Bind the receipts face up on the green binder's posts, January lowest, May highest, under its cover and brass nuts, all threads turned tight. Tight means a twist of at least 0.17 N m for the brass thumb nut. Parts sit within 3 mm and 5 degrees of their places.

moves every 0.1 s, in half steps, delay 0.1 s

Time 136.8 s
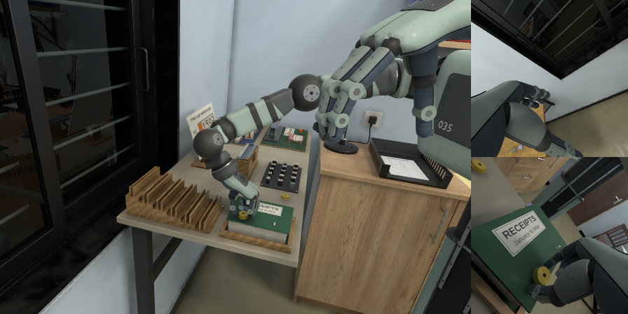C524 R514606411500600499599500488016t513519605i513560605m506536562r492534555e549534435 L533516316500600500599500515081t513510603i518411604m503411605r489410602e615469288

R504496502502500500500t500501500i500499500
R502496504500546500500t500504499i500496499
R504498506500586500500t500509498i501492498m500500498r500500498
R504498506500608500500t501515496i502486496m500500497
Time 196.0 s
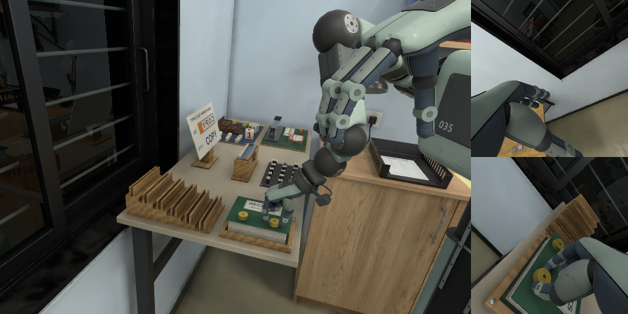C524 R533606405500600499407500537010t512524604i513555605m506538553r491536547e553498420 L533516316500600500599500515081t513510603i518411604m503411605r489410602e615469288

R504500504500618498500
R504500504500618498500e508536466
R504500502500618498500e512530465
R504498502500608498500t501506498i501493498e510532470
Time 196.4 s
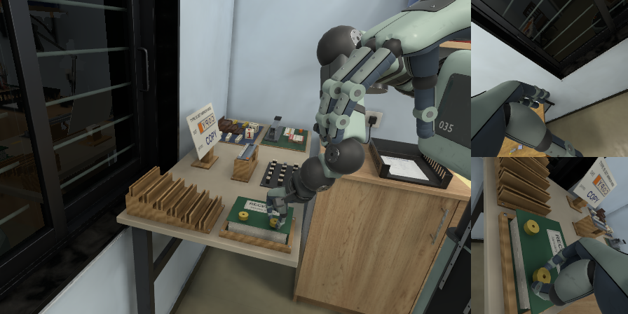C524 R533607405500600500468500595010t513524604i513555605m506538553r491536547e555505412 L533516316500600500599500515081t513510603i518411604m503411605r489410602e615469288

R504498502500596498500t500501500i500499500e505530482
R504498500500570500500t500499500i500501500
R504500500500532500500
Rt500499500
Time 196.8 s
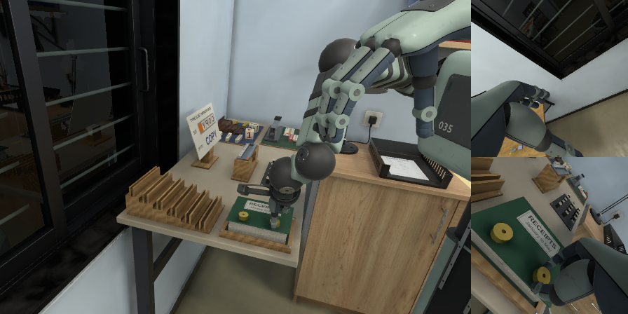C524 R533606405500600500529500596012t513523604i513557605m506538553r491536547e556511408 L533516316500600500599500515081t513510603i518411604m503411605r489410602e615469288

Rt500498500i500500499
R502498502498500500500t500495500i500503500
Rt500494500i500506500m500499504r500499504
R502498504500500500500i500506500m500499506r500498505
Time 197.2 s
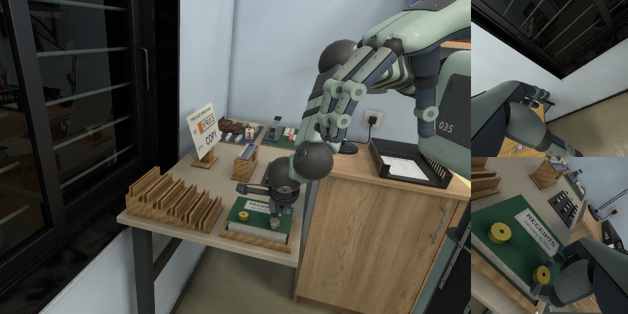C524 R534606405500600500530500595017t512520604i513560605m506538553r491536547e556511408 L533516316500600500599500515081t513510603i518411604m503411605r489410602e615469288

Ri500503500m500499506r500498506
R502500502500496500500m500500505r500499505
R502498502500490500500
R502496504500466500500i500499500m500500502
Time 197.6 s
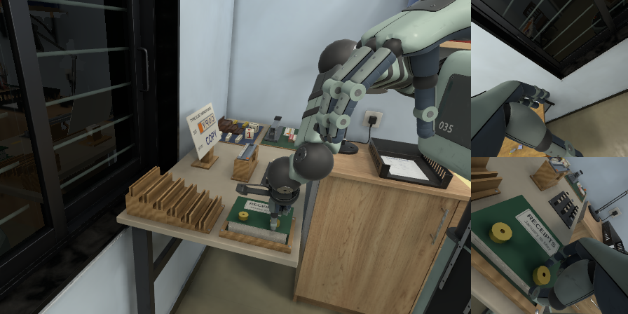C524 R534607405500600500528500596021t512516604i513564605m506536561r491534554e556511408 L533516316500600500599500515081t513510603i518411604m503411605r489410602e615469288

R502498504500424502500r500500501
R504498502500392502500e508454500
R506498502500380500500e501462512
R504498502500382500500e488476533
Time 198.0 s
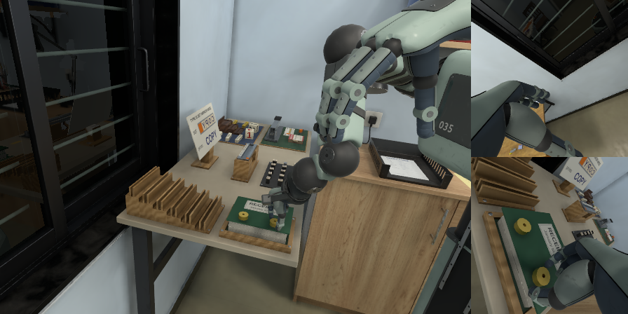C524 R534606405500600500468500595021t512516604i513563605m506536562r491534555e557504408 L533516316500600500599500515081t513510603i518411604m503411605r489410602e615469288

R500498502498382502500e484480545
R498498502498386502500
R500498504500392502500
R502498502500400502500e482474573
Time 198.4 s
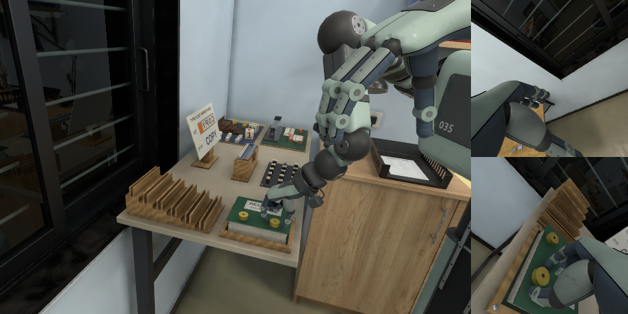C524 R534606405501600500407501537021t512516604i513563605m506536562r491534555e555498416 L533516316500600500599500515081t513510603i518411604m503411605r489410602e615469288

R502498502500412500500
R500498502500424500500
R500500502500430500500
R500498502498430500500
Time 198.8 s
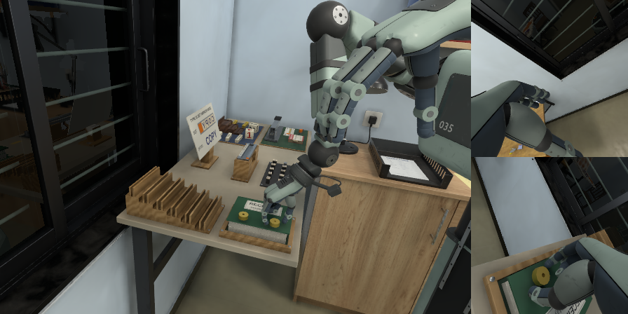C524 R534606405501600501403501476021t512516604i513563605m506536562r491534555e552493432 L533516316500600500599500515081t513510603i518411604m503411605r489410602e615469288

R500498502498428502500
R498496502498426502500
R498498500500420500500
R498498500500404500500
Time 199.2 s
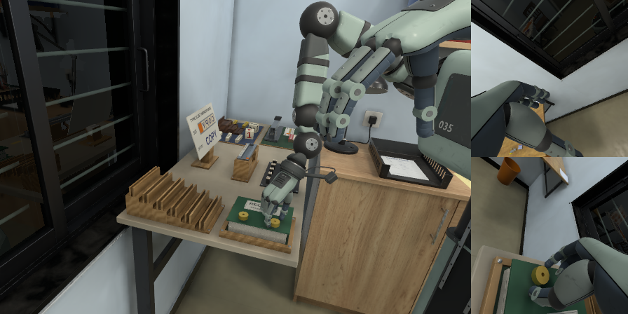C524 R534606406501600500428501430021t512516604i513563605m506536562r491534555e551492449 L533516316500600500599500515081t513510603i518411604m503411605r489410602e615469288

R500500500500388502500
R502498500498380502500
R502498500500378500500
R504500500500378500500
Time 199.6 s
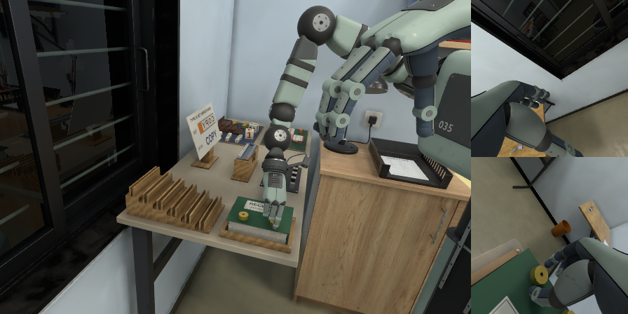C524 R533606406500600500503500400021t512516604i513563605m506536562r491534555e551495451 L533516316500600500599500515081t513510603i518411604m503411605r489410602e615469288

R504500500500380500500
R504500500502382500500
R504498500502380500500t500501500i500498500
R506498500502380500500t500504500i500496500
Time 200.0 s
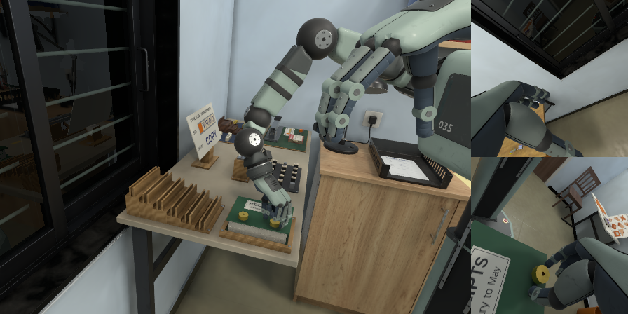C524 R533606405499600500580500440021t512516604i513563605m506536562r491534555e549501437 L533516316500600500599500515081t513510603i518411604m503411605r489410602e615469288

R506500500502388500500
R504500500500412498500i500496500
R502498502500444498500t500503500i500496500
R502498504500492500500i500496500
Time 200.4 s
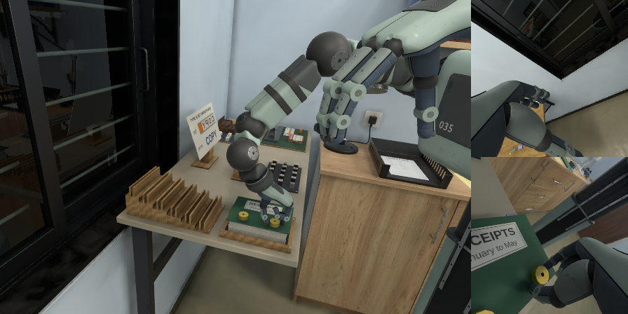C524 R533606405501600500600499510015t513520604i513558605m506536562r491534555e551508419 L533516316500600500599500515081t513510603i518411604m503411605r489410602e615469288

R502500504500538502500t500503500
R502500506500580500500t500503500i500501500
R502498504500604500500t500502500i500496499
R502498502500616500500t501506499i501491498m500500498r500500498
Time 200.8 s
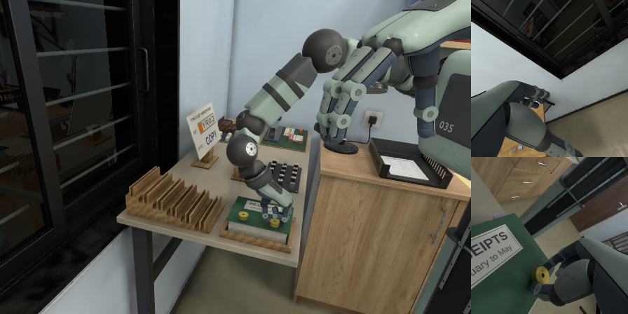C524 R534606406500600500597500474012t513523604i513557605m506536562r491534555e550507424 L533516316500600500599500515081t513510603i518411604m503411605r489410602e615469288

R502498500498616500500t502511497i502486496m500500497e497462590
R502498500498614500500r500500497
R500498502500616500500t501512497m500500497
R500498502500614500500t501507498i501492498r500500498
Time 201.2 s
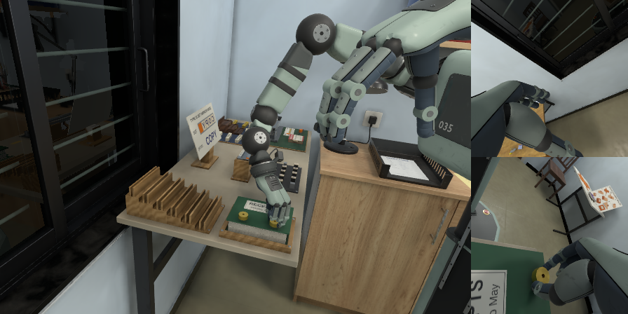C524 R534606405501600500543500410010t513524604i513555605m506536559r491534553e549499442 L533516316500600500599500515081t513510603i518411604m503411605r489410602e615469288

R500498502500614500500t500504499i500495499m500500497r500500498
R500498502500616502500r500500498
R500498502500612502500t501505499i500494499m500500498r500501498
R500498502500600502500m500501499
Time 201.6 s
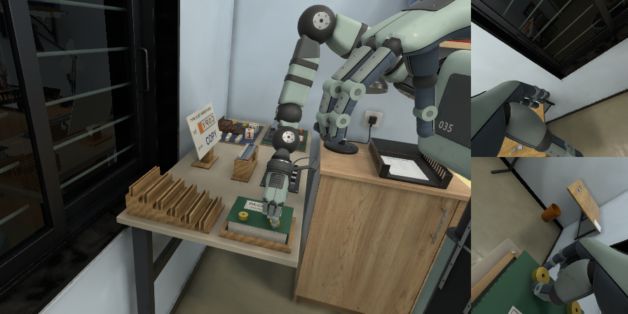C524 R534606405501600500460501408011t512523604i513556605m506536556r491534550e551494452 L533516316500600500599500515081t513510603i518411604m503411605r489410602e615469288

R500498502500588502500
R500500502500580500500
R502500500500574500500
R502500500500570500500i501493498r500501499
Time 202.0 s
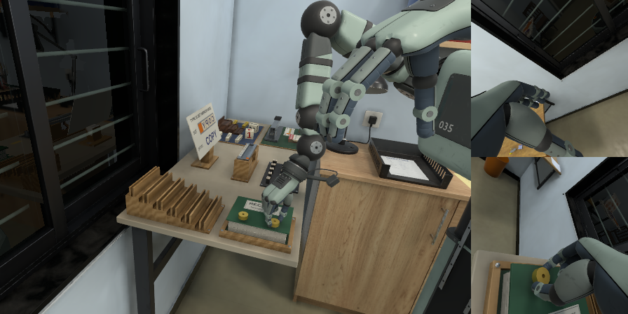C524 R534606405501600500413501450011t512523604i513556605m506537555r491535549e551492446 L533516316500600500599500515081t513510603i518411604m503411605r489410602e615469288

R502500502500570500500t503507499i501492498m500500499
R500500504500574500500t502508498i501490497r500501498
R502500506500578500500t502509498i501489497m500500498
R502498506500582500500t502511497i501488496
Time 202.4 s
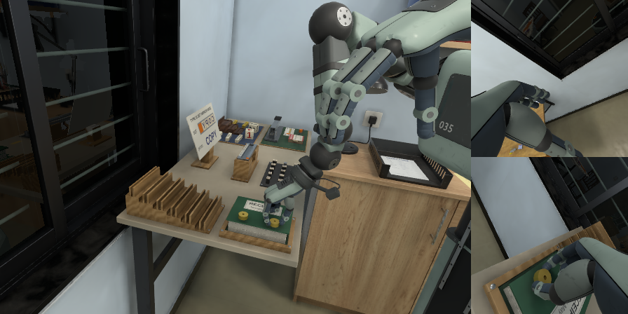C524 R534606405501600499400501500010t512524604i513555605m506537554r491536548e552494428 L533516316500600500599500515081t513510603i518411604m503411605r489410602e615469288

R502500506502594500500t503512496i501487496
R502500506502610500500t504512497
R504498506502616500500e502544468
R504500506500618500500e506538468
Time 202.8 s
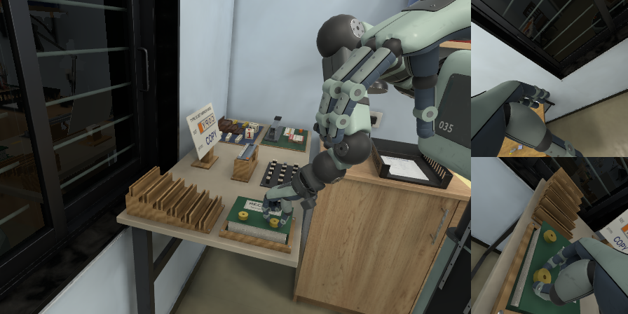C524 R533606405500600500425500566009t511524604i513555605m506537553r491536547e555500415 L533516316500600500599500515081t513510603i518411604m503411605r489410602e615469288

R504500506500618500500
R504500504500614498500t504509498i501491498e507536472
R506500502498602498500t501503499i500497499e507530476
R504500500498582500500t501500500i500501500e505526484
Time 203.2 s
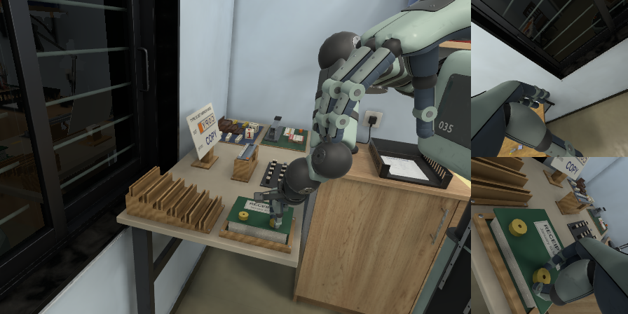C524 R533606405500600500500500600010t510524604i513555605m506537553r491536547e556508410 L533516316500600500599500515081t513510603i518411604m503411605r489410602e615469288

R504500500500548500500
Rt501499500i499500500
Ri500499500
Rt500497500i500501500
